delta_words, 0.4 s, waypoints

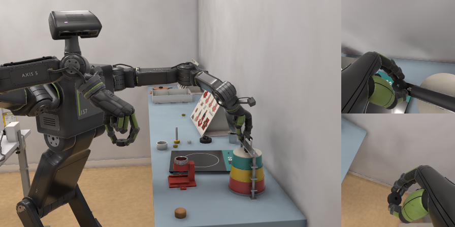R -138 314 922, 1 100 -1, 98 -1 -19, 21, tips 16 28 124, 25 63 126, 6 64 125, -11 43 56, -22 42 51. L 277 473 1396, 0 100 1, -68 1 -73, 22, tips 16 -29 124, 24 -63 125, 6 -68 126, -10 -40 65, -22 -39 58. Base. Camera 664, -1 26 97, 100 3 0

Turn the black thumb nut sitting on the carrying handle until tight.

R away 1 close 14t503524492i497487496m500490496r501499500l500500500 L left 1 cw 10 close 16t500485496i499507498m500510497r500500496l501499496 B500500500
